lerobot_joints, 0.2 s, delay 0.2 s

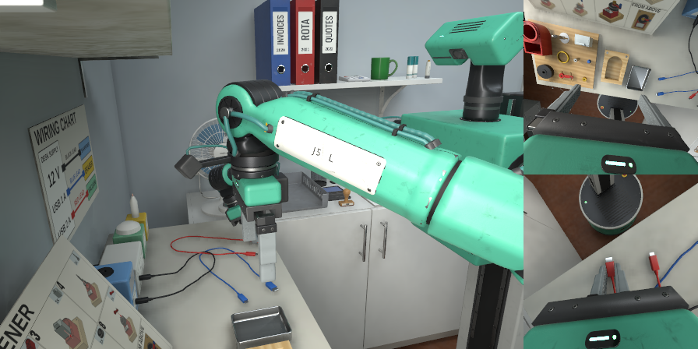R joints 94 55 -107 98 113 -86 -117, 521 -297 15, -38 19 -91, 41 91 2, 15. L joints 103 38 -83 89 101 -106 53, 622 213 257, 0 0 -100, 0 -100 0, 110. Torso joints 605. Base. Camera 720 684 523, -21 -93 -29, -97 23 -3
{"right_j1.pos": 93.8, "right_j2.pos": 54.5, "right_j3.pos": -106.8, "right_j4.pos": 97.7, "right_j5.pos": 113.4, "right_j6.pos": -85.7, "right_j7.pos": -116.7, "right_grip.pos": 14, "left_j1.pos": 103.5, "left_j2.pos": 38.5, "left_j3.pos": -82.6, "left_j4.pos": 88.9, "left_j5.pos": 100.5, "left_j6.pos": -105.8, "left_j7.pos": 52.7, "left_grip.pos": 100, "t1.pos": 604.8, "forward.pos": 0.0, "left.pos": 0.0, "turn_left.pos": 0.0}

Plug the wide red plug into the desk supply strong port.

{"right_j1.pos": 96.8, "right_j2.pos": 55.6, "right_j3.pos": -104.6, "right_j4.pos": 99.1, "right_j5.pos": 114.5, "right_j6.pos": -88.0, "right_j7.pos": -111.7, "right_grip.pos": 0, "left_j1.pos": 103.5, "left_j2.pos": 38.5, "left_j3.pos": -82.6, "left_j4.pos": 89.0, "left_j5.pos": 100.5, "left_j6.pos": -105.8, "left_j7.pos": 52.7, "left_grip.pos": 100, "t1.pos": 604.8, "forward.pos": 0.2, "left.pos": 0.0, "turn_left.pos": 0.0}
